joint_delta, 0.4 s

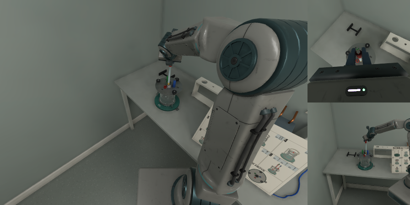R joints 13 12 29 105 -51 31 -118, 648 60 365, 70 -15 -70, -20 -98 1, 17. Torso joints 574. Base. Camera 3 151 734, 67 0 -74, 1 -100 0

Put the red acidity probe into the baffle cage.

R495514506490491498502493 B500500500
